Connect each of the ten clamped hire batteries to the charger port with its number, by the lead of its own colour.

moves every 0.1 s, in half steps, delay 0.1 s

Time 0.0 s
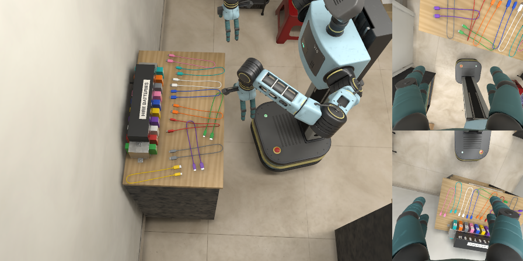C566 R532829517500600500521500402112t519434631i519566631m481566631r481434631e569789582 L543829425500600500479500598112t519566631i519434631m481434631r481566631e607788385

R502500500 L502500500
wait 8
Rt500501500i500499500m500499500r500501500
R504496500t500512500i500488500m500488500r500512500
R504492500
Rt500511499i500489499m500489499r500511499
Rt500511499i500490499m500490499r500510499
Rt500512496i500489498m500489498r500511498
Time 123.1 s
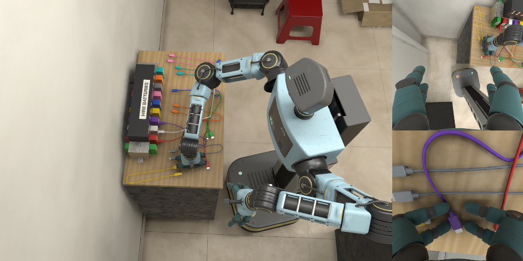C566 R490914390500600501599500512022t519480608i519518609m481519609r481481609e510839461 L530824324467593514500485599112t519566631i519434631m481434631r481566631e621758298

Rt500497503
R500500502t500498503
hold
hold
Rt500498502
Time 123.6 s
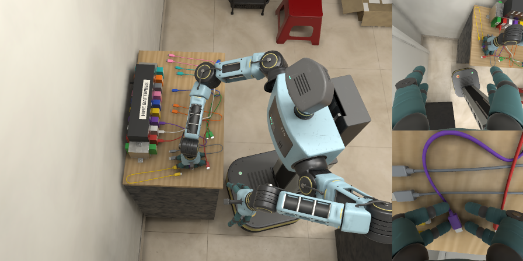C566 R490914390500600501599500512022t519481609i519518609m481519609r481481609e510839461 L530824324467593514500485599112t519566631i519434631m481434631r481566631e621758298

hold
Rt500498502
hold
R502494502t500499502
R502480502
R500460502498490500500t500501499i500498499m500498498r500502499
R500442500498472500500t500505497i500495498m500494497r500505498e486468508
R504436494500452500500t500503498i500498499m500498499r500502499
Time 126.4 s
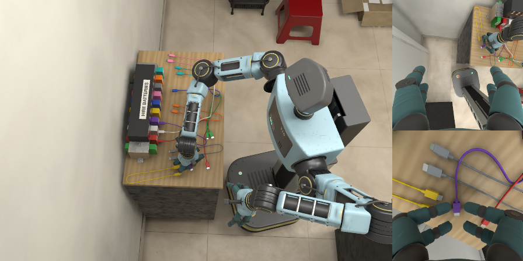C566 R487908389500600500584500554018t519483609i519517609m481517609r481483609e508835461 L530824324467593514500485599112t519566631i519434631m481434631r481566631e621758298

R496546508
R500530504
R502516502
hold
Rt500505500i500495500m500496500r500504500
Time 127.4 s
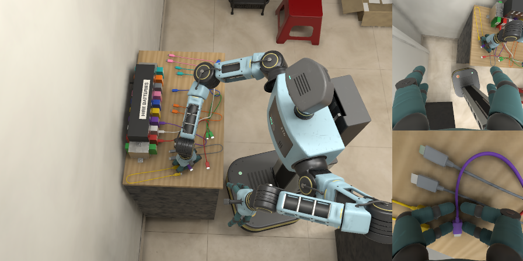C566 R485915391500600500584500554005t519490608i519511608m481514608r481485608e509837460 L530824324467593514500485599112t519566631i519434631m481434631r481566631e621758298

Rt500504501i500496501
Rt500504501i500496501
Rt500504501i500496501
Rt500500501i500499500m500500501r500501500
Rt500502499i500497498m500496499r500504499
Rt500503497i500494496m500494497r500506497
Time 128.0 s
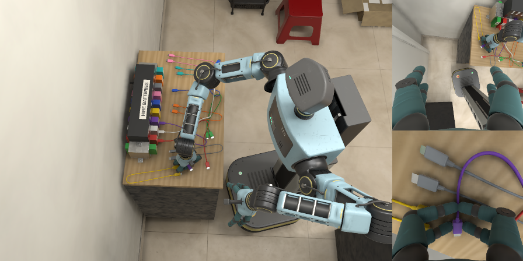C566 R485915391499600500584500554000t519494609i519508609m481515608r481485608e509837460 L530824324467593514500485599112t519566631i519434631m481434631r481566631e621758298

Rt500504497i500493496m500493497r500507497
hold
hold
R502500502t500504497i500493495m500493496r500507496
R502492502t500505497i500492495r500508496
R502480502
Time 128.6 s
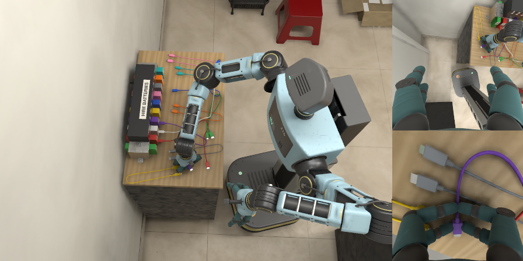C566 R485915391500600500584500554000t519494608i519507608m481513608r481486608e509837460 L530824324467593514500485599112t519566631i519434631m481434631r481566631e621758298

R502468502
R504464502m500492496
R502468502
Rr500508495
Rm500492495
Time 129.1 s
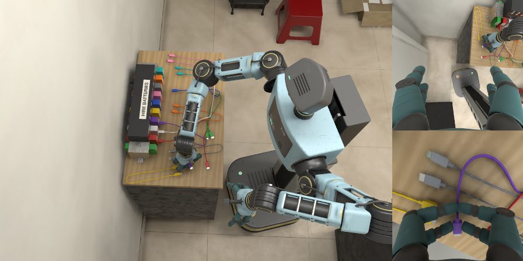C566 R485909391500600500584500554000t519494608i519507608m481513608r481486608e508835462 L530824324467593514500485599112t519566631i519434631m481434631r481566631e621758298

R502496500
hold
hold
R502500502
R502498502
R500488504500506500500
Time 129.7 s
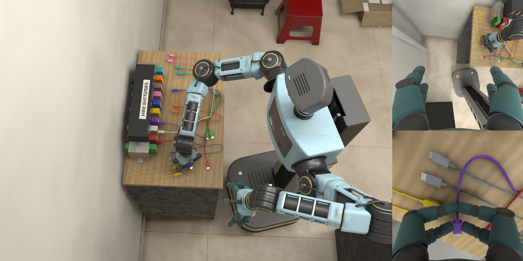C566 R486908391500600500584500554000t519494608i519507608m481513608r481486608e508835462 L530824324467593514500485599112t519566631i519434631m481434631r481566631e621758298

R500472508500514500500
R500454514500534498500
R500442522500554498500e495476526
R497438530498572498500
R495438540498584498500
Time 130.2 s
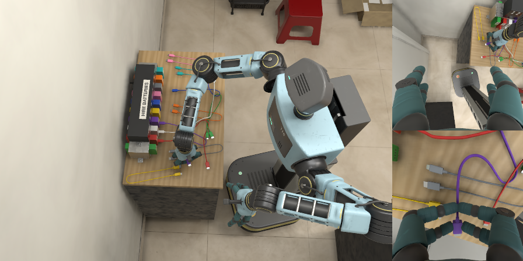C566 R485899394500600500596500528000t519494608i519507608m481513608r481486608e508831466 L530824324467593514500485599112t519566631i519434631m481434631r481566631e621758298

R495446546498592498500
R493454550498596498500
R493464554498598498500
R493470556498598498500
R491474558498598498500
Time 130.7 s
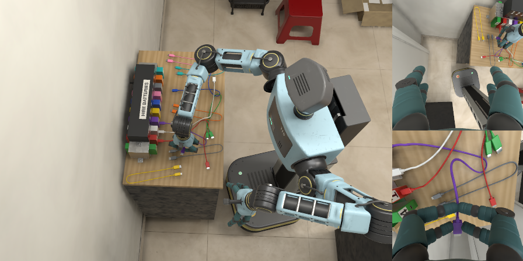C566 R484890404500600497591498459000t519494608i519507608m481513608r481486608e510829478 L530824324467593514500485599112t519566631i519434631m481434631r481566631e621758298

R487476560498598500500e519488548
R481480558498598500500e519486544
R473484555498596500500
R461490551498594500500
R447498547498592502500
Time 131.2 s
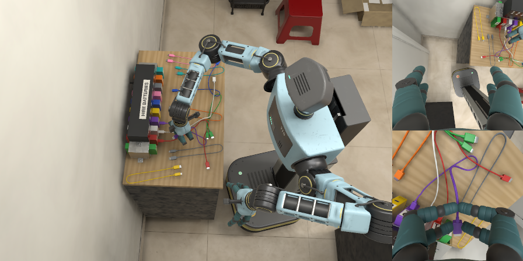C566 R478886416498600496541497409000t519494608i519507608m481513608r481486608e515827487 L530824324467593514500485599112t519566631i519434631m481434631r481566631e621758298

R433506539500582502500
R423514532500570502500
R423522524500544502500
R432526519500522502500
R448524509
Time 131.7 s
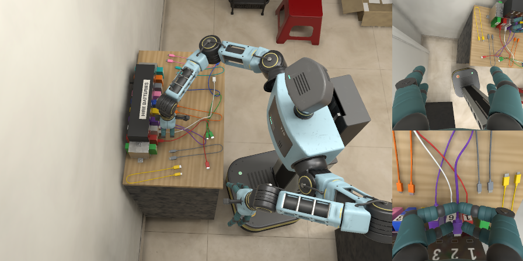C566 R463889423496600497496497400000t519494608i519507608m481513608r481486608e514828484 L530824324467593514500485599112t519566631i519434631m481434631r481566631e621758298

R462520505
R480512502
hold
hold
hold
hold
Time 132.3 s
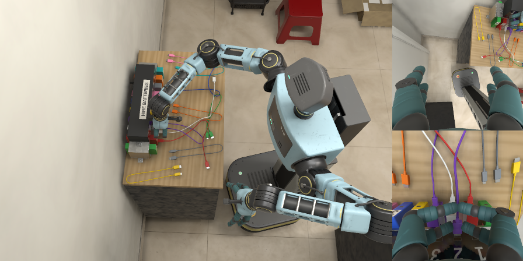C566 R458892424495600497496497400000t519494608i519507608m481513608r481486608e512829482 L530824324467593514500485599112t519566631i519434631m481434631r481566631e621758298

hold
hold
R502498498
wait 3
R498498502t500506496i500491493m500491494r500510494
R494498502500502502500t500507495i500489492m500490493r500511493
R492498502m500489493
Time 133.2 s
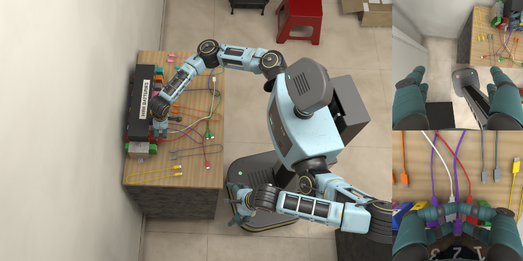C566 R457892424495600497495497400000t519495608i519506608m481513608r481487608e512829481 L530824324467593514500485599112t519566631i519434631m481434631r481566631e621758298

R490498502
R490498502
R492498502r500511492
R494500500
R494500500
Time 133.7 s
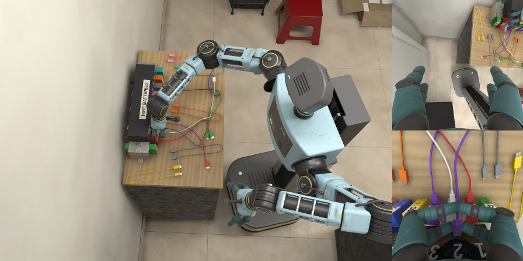C566 R455892424494600497495497400000t519495608i519506608m481513608r481487608e512829480 L530824324467593514500485599112t519566631i519434631m481434631r481566631e621758298

hold
hold
hold
R494500502t500510491i500485486m500484487r500516487
R490500502t500512489i500481482m500481483r500520483
R486500502t500512489r500520482
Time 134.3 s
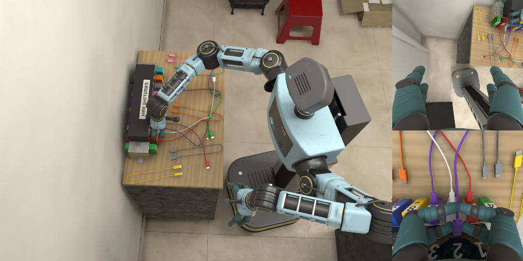C566 R455892424494600497495497400000t519495608i519506608m481512608r481487608e511829480 L530824324467593514500485599112t519566631i519434631m481434631r481566631e621757298

R484500502i500482482m500481483
R484500502
R482502502
hold
R488502502
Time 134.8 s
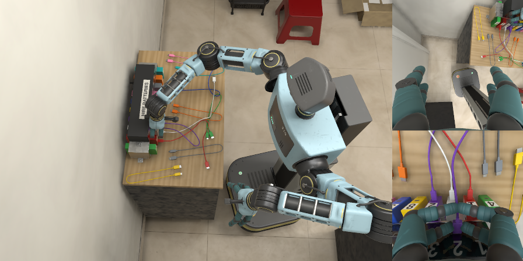C566 R453892424494600497495497400000t519495607i519505607m481512607r481487608e511829478 L530824324467593514500485599112t519566631i519434631m481434631r481566631e621757298

hold
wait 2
R492502500t500510491i500484484m500483485r500518484
R496500500t500503496i500493493m500490493r500511492
R500500500t500493501i500505500m500499500r500502499
R502498500t500490502i500510502m500503502r500498501
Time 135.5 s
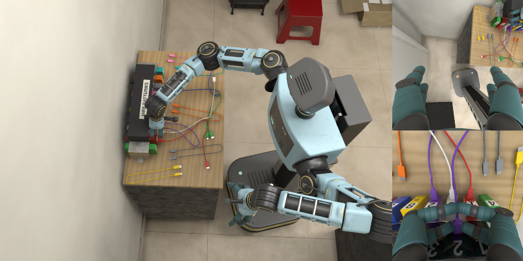C566 R453892424493600497495497400000t519494607i519505607m481512608r481486608e511829479 L530824324467593514500485599112t519566631i519434631m481434631r481566631e621757298

Rt500490503i500511502
Rt500493501m500503501
R506496500t500498500i500503500
R508490500m500501500
R516482500t500501500i500499500
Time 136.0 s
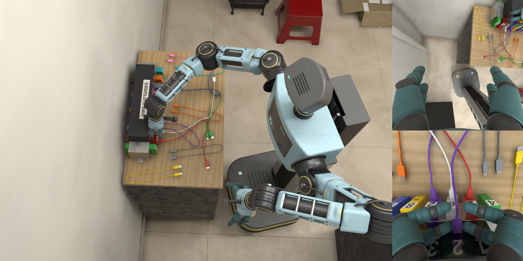C566 R453891424494600497495497400016t519483609i519516609m481516609r481484609e511829479 L529824324467593514500485599112t519566631i519434631m481434631r481566631e621758298

R524472504t500501500m500499500
R533464529
R539462559500498498500e527476563
R538472591e538474577
R532486615500496496500
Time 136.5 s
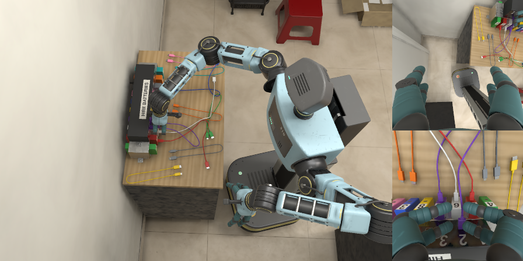C566 R459885430494600497495497400014t519485609i519515609m481515609r481484609e516826489 L530824324467593514500485599112t519566631i519434631m481434631r481566631e621758298

R525498627502496496500
R521504630502494494500
R519508630504494494500
R519512630
R519524626504496496500
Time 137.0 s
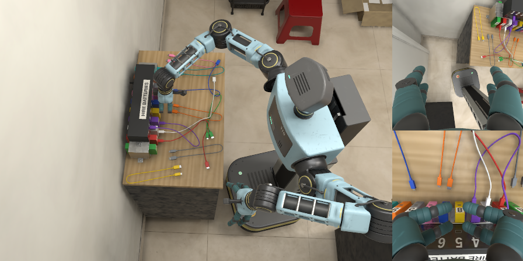C566 R464885457497600498499498400014t519485609i519515609m481515609r481484609e528821505 L530824324467593514500485599112t519566631i519434631m481434631r481566631e621758298

R520538620504496496500
R518554606502496496500
R516562592502496496500
R513556570
R509540550
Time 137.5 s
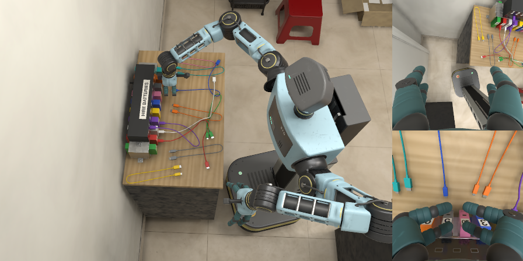C566 R467895480500600499502499400014t519485609i519515609m481515609r481484609e536820510 L530824325467593514500485599112t519566631i519434631m481434631r481566631e621758298

R505522528
hold
R504502502
hold
hold
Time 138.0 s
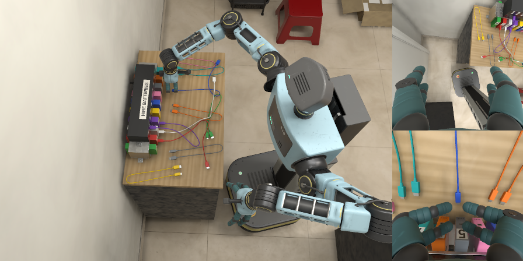C566 R468900486500600499502499400014t519485609i519515609m481515609r481484609e537821511 L530824324467593514500485599112t519566631i519434631m481434631r481566631e621758298

hold
R510508498
R522522498
R536544499502500500500
R544560499
R536564499
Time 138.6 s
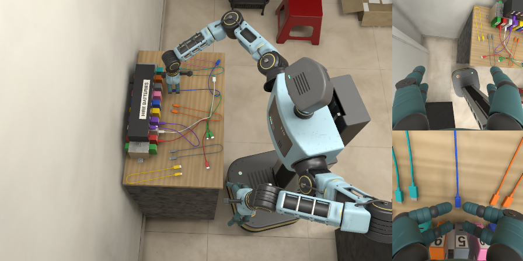C566 R472905485500600500502500400014t519485609i519515609m481515609r481484609e538821512 L530824324467593514500485599112t519566631i519434631m481434631r481566631e621758298

R522558500
R510546500
R504532498
R504518498
Rt500505500i500495500m500495500r500505500
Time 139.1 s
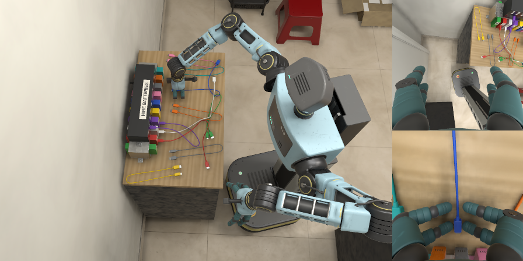C566 R475915485500600500502500400014t519485609i519515609m481515609r481485609e538824511 L530824324467593514500485599112t519566631i519434631m481434631r481566631e621758298

hold
Rt500504501
R502508502t500504501i500496501m500501501r500499501
Rt500504501i500496501
Rt500504501i500496501
